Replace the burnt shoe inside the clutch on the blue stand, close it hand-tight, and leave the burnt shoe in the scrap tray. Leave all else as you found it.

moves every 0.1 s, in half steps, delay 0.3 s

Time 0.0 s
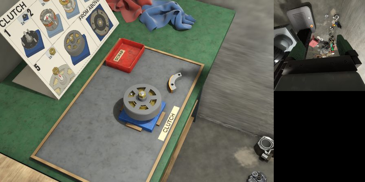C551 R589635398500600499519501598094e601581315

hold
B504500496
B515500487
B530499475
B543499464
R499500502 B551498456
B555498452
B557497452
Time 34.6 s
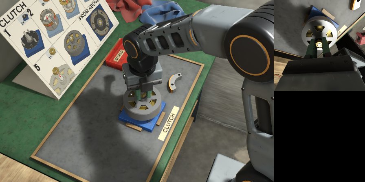C551 R497684390500600500593500537018e543585338

R499498502501394498500
R499498502501396498500
R499498502503396500500
R499498502503394500500
R500498500501394498500
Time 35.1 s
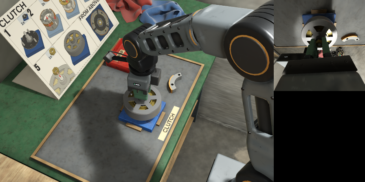C551 R497684390500600499528500596018e543585338

R500498500500394500500
R500498500500398500500
R500498500501416498500
R500500500501440498500
R500500500500466500500
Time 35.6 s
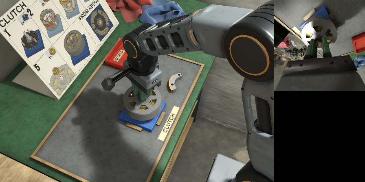C551 R497683390500600500427500568018e543585338

hold
hold
R500488500
R496474499
R474466497500506500500
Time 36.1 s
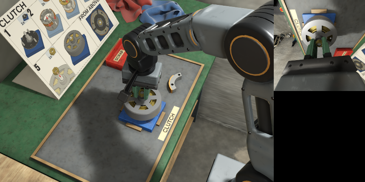C551 R497683390500600500403500526018e543585338

R447466495500510500500
R417478494500516500500
R397494493499520502500
R393514492499520502500
R400528493500518500500
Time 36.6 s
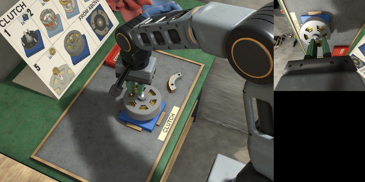C551 R491677390500600500405500530018e542584337

R421550495502514501500
R447570498500510503500
R473582498500506503500
R489584501
R499580502
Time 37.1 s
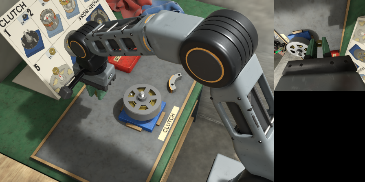C551 R467680388501600500411501545018e526593343

R502566501
R501544498
R500524500500500500500
R500510500
hold
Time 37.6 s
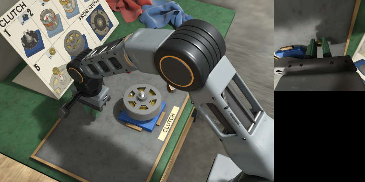C551 R461702388500600500412500548018e517602348

hold
R500500500500500500516
hold
hold
hold
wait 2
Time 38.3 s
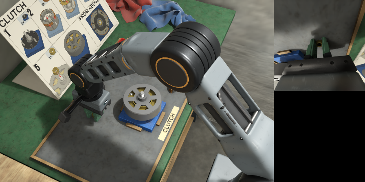C551 R461706388500600500412500548018e516604349

hold
hold
R500486500
R500468500
R501442498
R503422500500502500500
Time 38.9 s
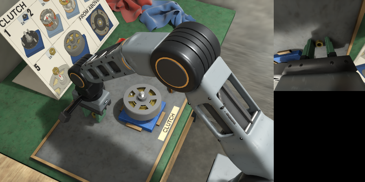C551 R461706388500600500412500548034e516604349

R510414500500508500500
R522414502500518500508
R546426504500538500500
R570442506498558499500
R590464507498574499500
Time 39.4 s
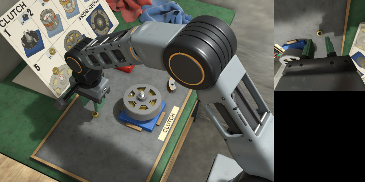C551 R462690388500600500414500551034e522597345

R601486506500584500500
R606500506500588500500
R597512507500582500500
R566538505498556499500
R532558503498526499500
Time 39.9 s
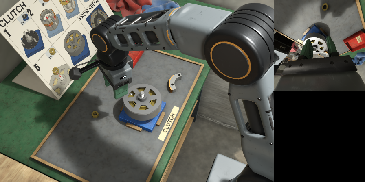C551 R482676389500600500455500590042e538586338

R509552502498510499500
R503532500500502500460
R501514498500500500460
R500506500500500500460
R499500502500500500460
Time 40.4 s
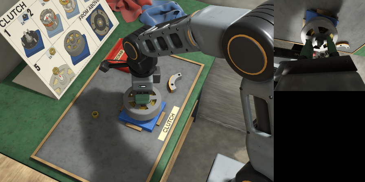C551 R497686390500600500498500600042e542585339

R500500500
hold
hold
hold
R500486500
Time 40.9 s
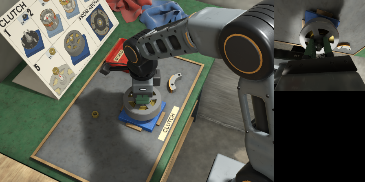C551 R497688390500600500498500600025e541586340

R500472500
R500458500
R500446500
R498428496
R490418487
R466440457
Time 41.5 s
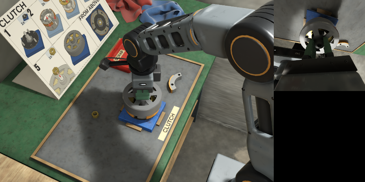C551 R497683390500600500498500600025e543584338

R439472427
R424494410
R424508410
R437534422
R451562439
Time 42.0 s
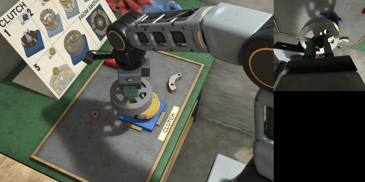C551 R490668381500600500498500600025e547582330

R471582466
R486590486
R495588496
R500578500
R503552500
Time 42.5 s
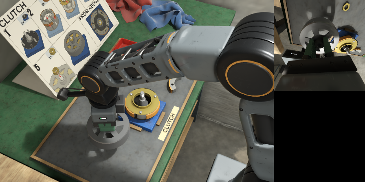C551 R475680363500600500498500600025e538584329

R503528500
R500510500
R500502500
hold
hold
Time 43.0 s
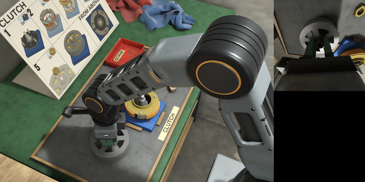C551 R474698362500600500498500600025e529589334

R500500500500500500517
hold
hold
hold
hold
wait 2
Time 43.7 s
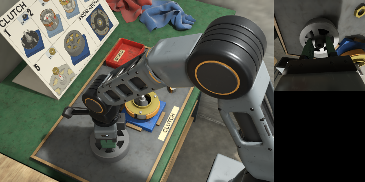C551 R474698362500600500498500600037e528589334

hold
R500486500
R502468501
R505442504500502500500
R510424510500508500528
R526428532500522500500
R544444554500538500500
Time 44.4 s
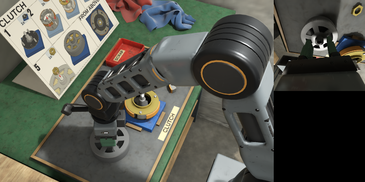C551 R474695362500600500498500600042e530588333

R559464574500552500500
R568484581500560500500
R566496580500558500500
R560500572501552498500
R543500551501538498500
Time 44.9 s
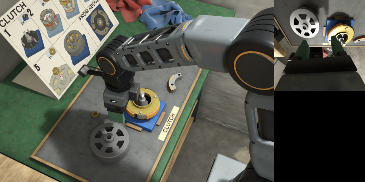C551 R483678373500600500525500597066e542583331

R524502530501522498500
R511502514500510500500
hold
hold
hold
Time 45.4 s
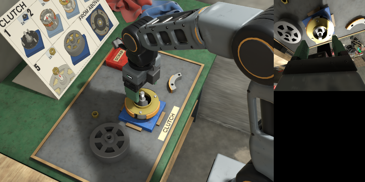C551 R497678390500600500563500578070e545583335

hold
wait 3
R500512500
R499528502500498500500
R497546500500496500500
R497556500500496500500
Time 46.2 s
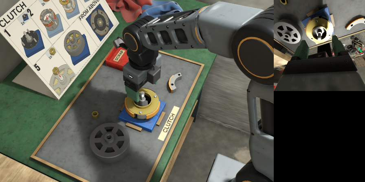C551 R497678390500600500563500578070e545583336

R500546500
R500528500500498500500
R500512500
hold
hold
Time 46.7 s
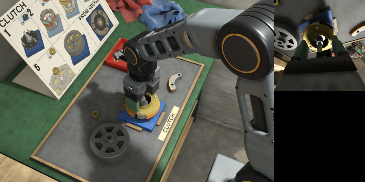C551 R497690390500600500561500579070e541586340

R500500500500500500460
R500500500500500500460
R500500500500500500460
R500500500500500500460
R500500500500500500460
R500500500500500500490
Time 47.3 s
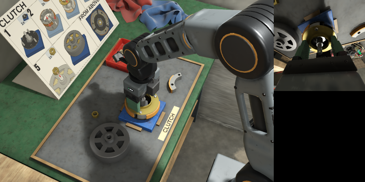C551 R497691390500600500560500580060e540586341

R500500500500500500490
R500500500500500500490
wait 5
R500484500
R500464500
R499438502
R492422509
R465440536
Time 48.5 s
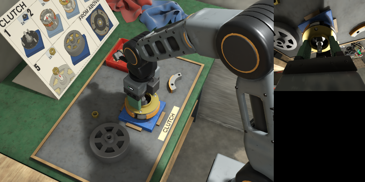C551 R497688390500600500560500580056e541586341

R436470566
R418496585
R418510585
R429536571
R443562557
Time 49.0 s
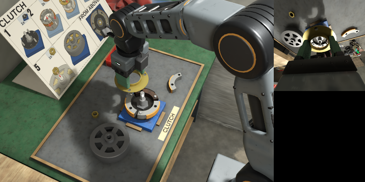C551 R487675401500600499560500580056e540587341

R467582535
R485592516
R495590503
R498580499
R500556500
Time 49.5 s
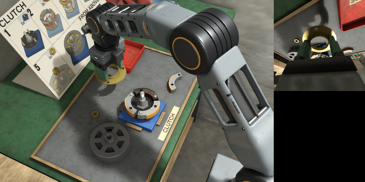C551 R472690416500600499560500580056e525603358

R500528500
R501510498
hold
R500500500
hold
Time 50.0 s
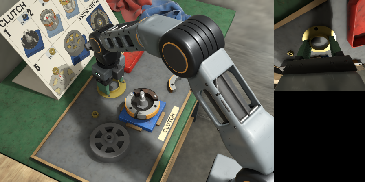C551 R472705416500600500560500580056e520610362

R500500500500500500514
hold
hold
hold
hold
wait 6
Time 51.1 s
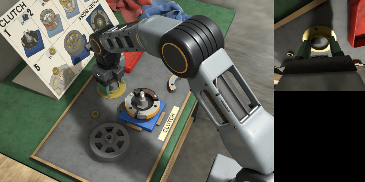C551 R472705416500600500560500580062e520610363

hold
R500484500
R500462500
R501436498
R505416497
R518408491501498498500
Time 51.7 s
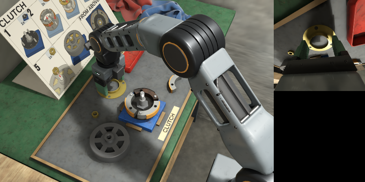C551 R472704416500600500560500580070e521610362

R534416481501494498460
R563440464498486499500
R587464450498482499500
R598484446500480500500
R591496448500480500500
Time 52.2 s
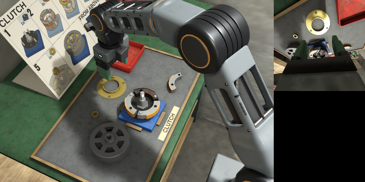C551 R477681413500600501557499582070e528599355

R569502460498486499500
R544502474498492499500
R519502490498496499500
R505500497
hold
